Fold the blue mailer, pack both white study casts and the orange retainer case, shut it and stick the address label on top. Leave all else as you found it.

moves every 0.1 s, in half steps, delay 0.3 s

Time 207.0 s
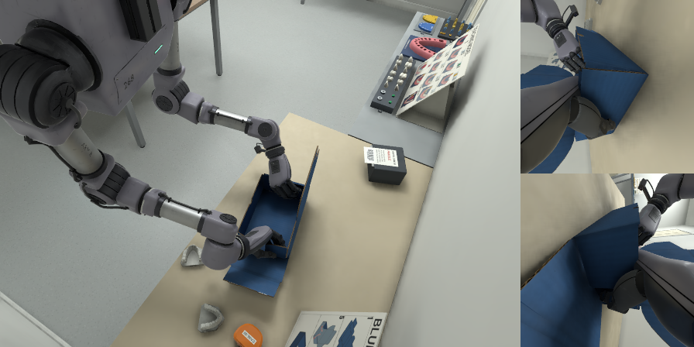C552 R514731352566573482530496595000t515540622i521551624m505552625r489553622l470555608e408664366 L530730405563575482529499596003t514464624i521447623m505446623r488445620l470445609e434666450

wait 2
L492510501492506496500t507461479i499519490m500507497r500503499
L490516503491508497500t506468485i499515492m500504498r500502499
L489522506489510497500t505475490i499511495m500502499r500501500
L488528508488510495500t504475490i500506498r500500501l500499500
L488534508490510495500t503478492i500504499m500501500
L486540509t503480493i500503499
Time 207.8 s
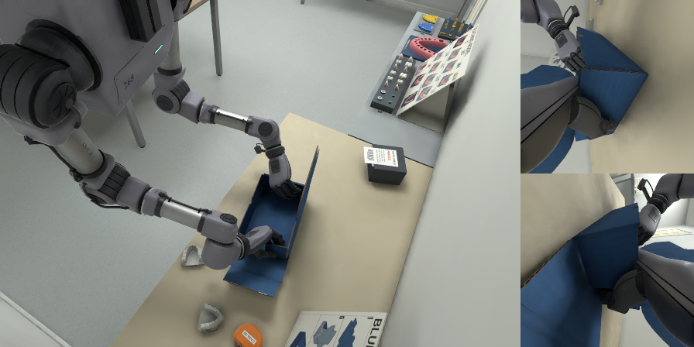C552 R514731352566573482530496595000t515540622i521551624m505552625r489553622l470555608e408664366 L530730405563575481529500596003t514465625i521447623m505446624r488445620l470445609e434666451

L486540509t504482494i500502499m500500499r500501500l500499500
Lt504482494m500500499
Lt504483495
Li500501500m500500501l500499500
Lt505483495r500501500
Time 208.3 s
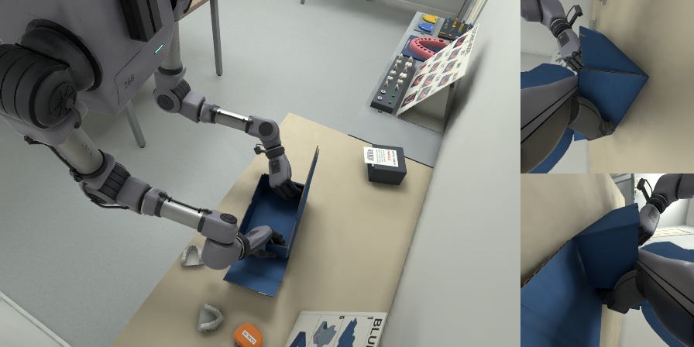C552 R514731352566573482530496595000t515540622i521551625m505552625r489553622l470555609e408664366 L530730405562576480528503596005t512467625i521447623m505445623r488445621l470443609e434666451

Lt505483495m500499501
Ll500499500
Lt505484496r500501500
hold
Ll500499500
Lr500502499
L489538510493512490500
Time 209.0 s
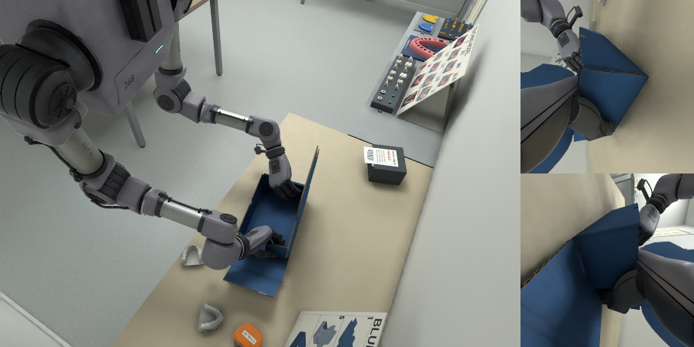C552 R514731352566573482530496595000t515540622i521551625m505552625r489553622l470555609e408664366 L530730405561576479528503596006t512467625i521447624m505444624r489445622l470442609e435666451

Lt504484495l500499500
Lr500501500
Li500499500
Ll500499500
hold
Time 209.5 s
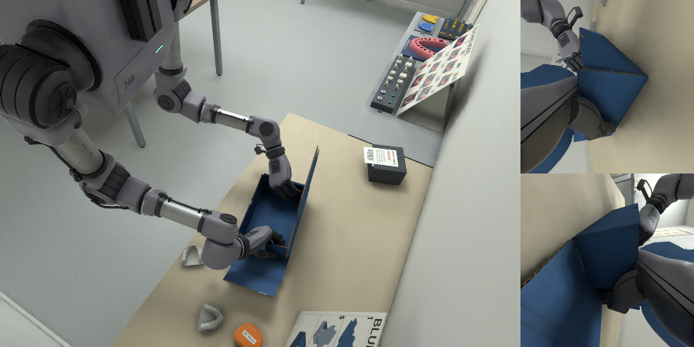C552 R514731352566573482530496595000t515540622i521551625m505552625r489553622l470555609e408664366 L530730405561576479529504596007t512468625i521447624m505444624r489446621l469441609e435666452

hold
Rt503520491i499489495m500494497r500497499 L489534510l500499500
R503512497t500501500i500499500m500499500r500499500 L489532510t504484496
R503510497t500499500i500501500m500501500r500501500l500501500 L490530509t504487497i500499500m500499500r500499500
R501508497 L490528507t504494498i500496501m500497500r500496500
R497506499 L490524507t503500499i501492502m500494501r500495500l500498500
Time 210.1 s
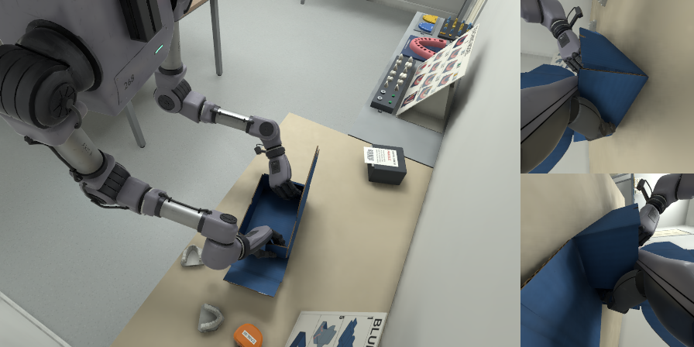C552 R514731352566573482530496595000t515540622i521551625m505552625r489553622l470555609e408664366 L530730405561576479529503596007t512468625i521446624m505444624r489446622l469439609e435666452

R496504499t500501500r500501500l500501500 L490522507t503498499i500495501m500497501r500495500l500500501
R496502499t500497500i500504500m500504500r500504499l499504500 L491520505t503501500i501494501m500495501r499493500l499497500
R494498500501500497500i501505500m500505500r500504499 L491518505t503502499i500495500m500496500r499494500l499497500
R489478506509500503500t500492500i501510499m500509499r499508499l499507500
R483456512518498511500t500495501i500505500m500504500r500504500l499503501 Lm500498500
